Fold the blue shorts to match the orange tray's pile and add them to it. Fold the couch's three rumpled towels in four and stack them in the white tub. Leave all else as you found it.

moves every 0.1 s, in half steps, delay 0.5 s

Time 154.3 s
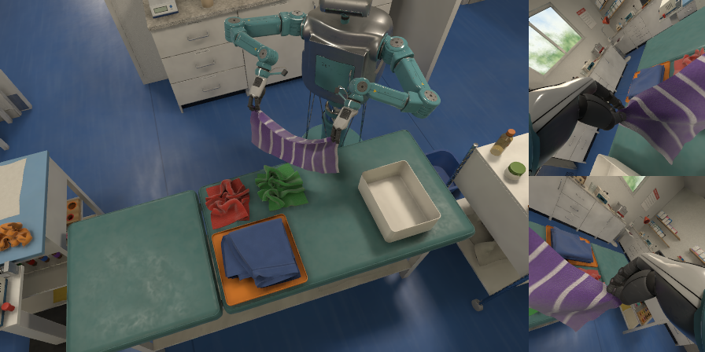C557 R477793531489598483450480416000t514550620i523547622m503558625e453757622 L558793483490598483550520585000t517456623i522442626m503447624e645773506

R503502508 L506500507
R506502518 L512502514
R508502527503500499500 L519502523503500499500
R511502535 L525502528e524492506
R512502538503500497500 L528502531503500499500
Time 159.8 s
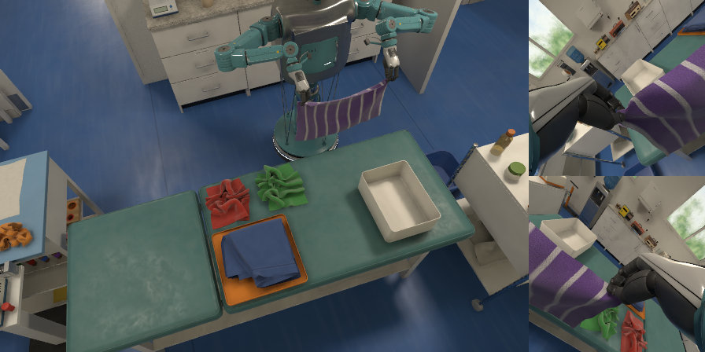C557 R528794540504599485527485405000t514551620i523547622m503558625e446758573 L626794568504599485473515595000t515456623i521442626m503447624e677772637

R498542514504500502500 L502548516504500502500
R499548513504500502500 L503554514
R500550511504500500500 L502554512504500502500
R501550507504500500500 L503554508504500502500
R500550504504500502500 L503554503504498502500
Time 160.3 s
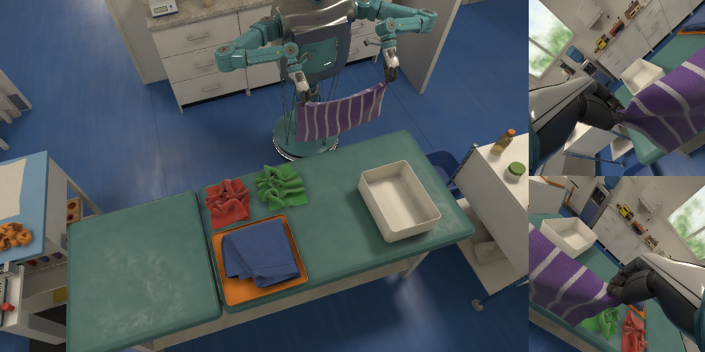C557 R528797541504599486527485405000t514551620i523547622m503558625e446759573 L626798569504599486473515595000t515456623i521442626m503447624e678774639

R501552503 L504556502
R503556499e503520497 L503556499502500501500
R502558494 L502558496
R502558490 L503560493
R503554488 L503556488
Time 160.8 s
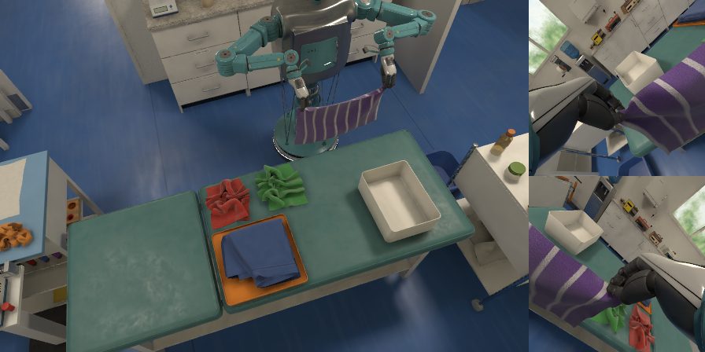C557 R528810544503599489527489404000t514551620i523547622m503558625e446765573 L627812572503599489473511596000t515456623i521442626m503447624e678780643

R504548484 L504546484e495514496
R506536476 L506536476
R509528469 L509526467498500499500
R513520458 L513520458
R515518448498500499500e521502487 L515518450498500499500
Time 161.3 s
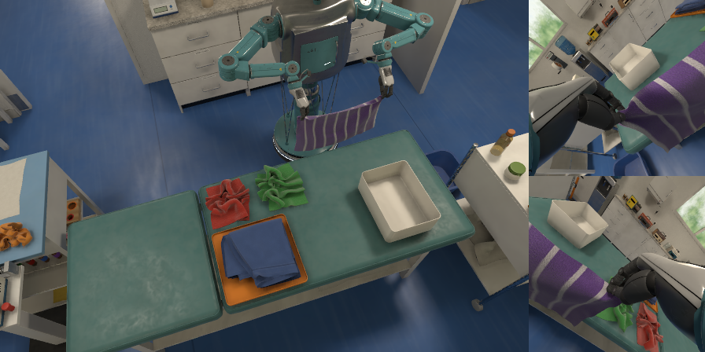C557 R529825542503599490527490404000t514551620i523547622m503558625e447772572 L628827571502600491472510596000t515456623i521442626m503447624e677786645

R518514442e523500486 L518516442
R518514442496500498500e523502486 L518516442498500499500
R516516446 L516514446496500498500
R513514447 L515514448
R515512448496500498500 L515512448496500498500
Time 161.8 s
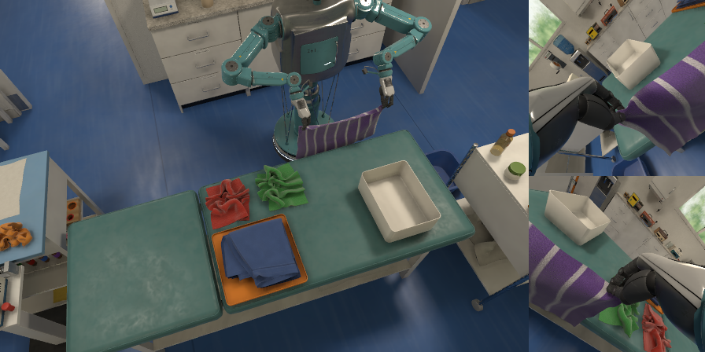C557 R531833536503599490527490404000t514551620i523547622m503558625e450775570 L629835564503599490473510596000t515456623i521442626m503447624e676789642

R515512448 L515512448
R515512450496500498500 L515512448496500500500
R515514450 L515514448e483502473
R515516450 L514516452e482502471
R514518452498498499500 L514518452498500499500e479504472
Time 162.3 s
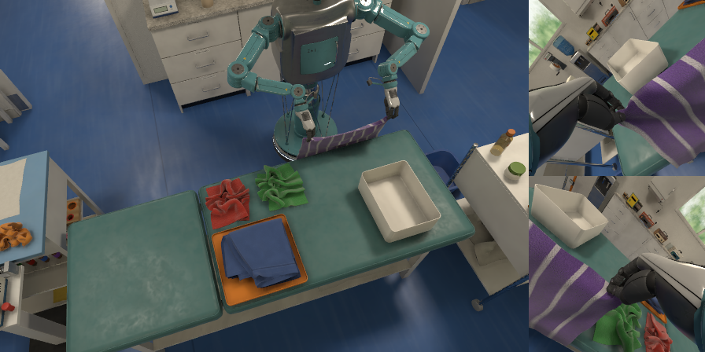C557 R535837519503599488527488405000t514551620i523547622m503558625e458777566 L634839548503599488473512595000t515456623i521442626m503447624e671791634

R514522452 L515522454e479508472
R513524453498500499500 L515522454e477508473
R513524460 L513524460498498499500e476508475
R509520467 L510522465
R507516477 L506518474
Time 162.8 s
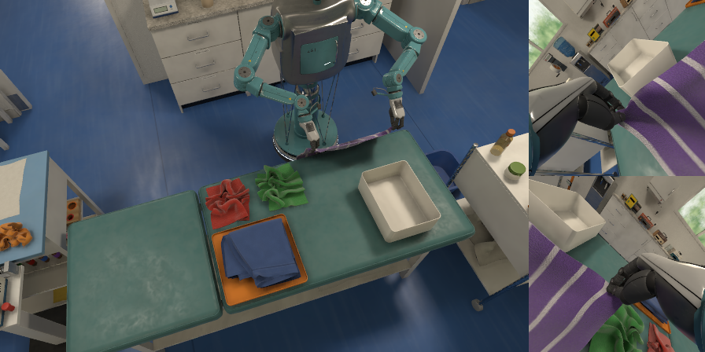C557 R539841507504599487527486405000t514551620i523547622m503558625e464778563 L638843535503599487473514595000t515456623i521442626m503447624e668792628

R505512483 L505512483
R502506490 L503506493
hold
L500500500
R500500500
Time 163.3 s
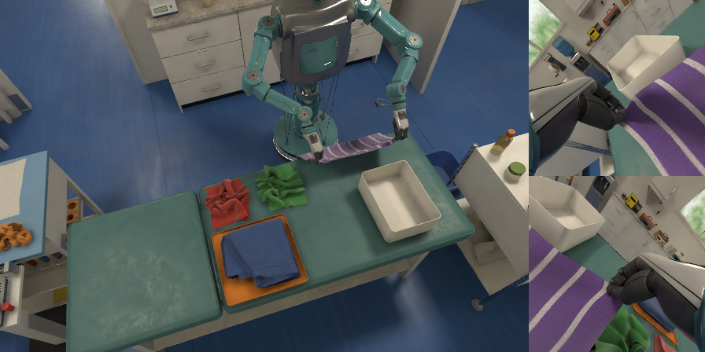C557 R542847495504599486528486405000t514551620i523547622m503558625e473782561 L641849524504599486472514595000t515456623i521442626m503447624e660794620

hold
hold
hold
hold
hold
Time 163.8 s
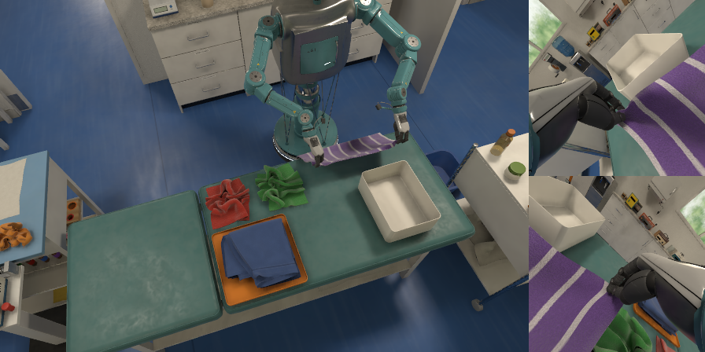C557 R543849493504599486528485405000t514551620i523547622m503558625e475782561 L642851522504599486472515595000t515456623i521442626m503447624e660795620

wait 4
R503500493 L501500492
R504502484 L504500484
R508502475 L507498473
R509502467 L509498467
R511500463e534496492 L511498463
R508500464e535496493 L512500466
R509500467e532500496 L509500469
R509500473e529502497 L507498473
R506500481 L507500479
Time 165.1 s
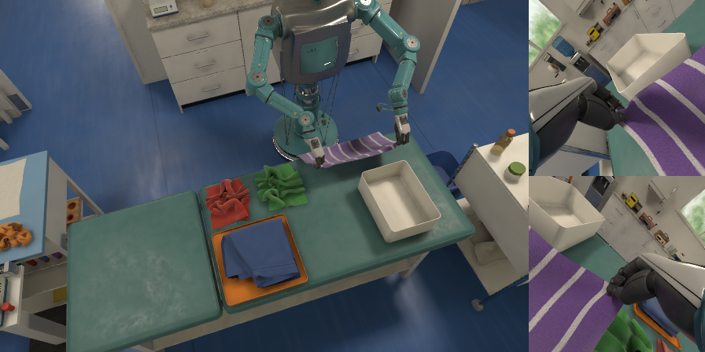C557 R544849490504599486528485405000t514551620i523547622m503558625e479783560 L643851518504599486472515595000t515456623i521442626m503447624e656794616

R502498484 L504498484
R501500492498502499500
L501500498
hold
hold
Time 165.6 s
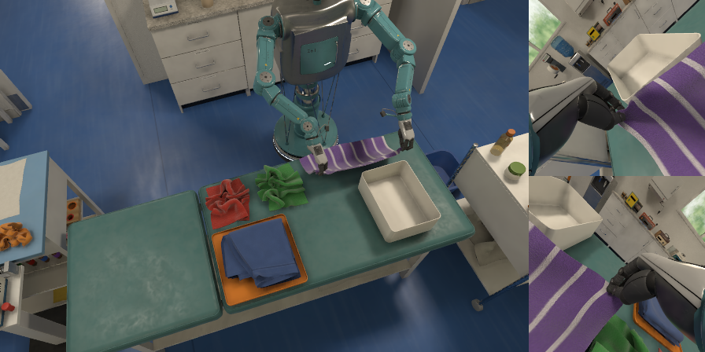C557 R546849481504599486528486405000t514551620i523547622m503558625e487783559 L645851510504599486472514595000t515456623i521442626m503447624e651793610

hold
hold
hold
hold
hold
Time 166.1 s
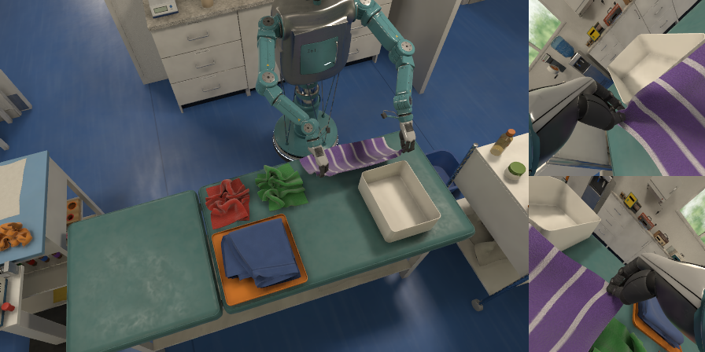C557 R547849480504599485527485405000t514551620i523547622m503558625e488783559 L645851508504599486472515595000t515456623i521442626m503447624e650793609

hold
hold
R499500497 L504500500
R498500495 L506500500500502500500
R496500494502498501500 L506500500
R496500494 L504500500
R496500494 L504500500
R498500495 L504500500499500497500
L504500500
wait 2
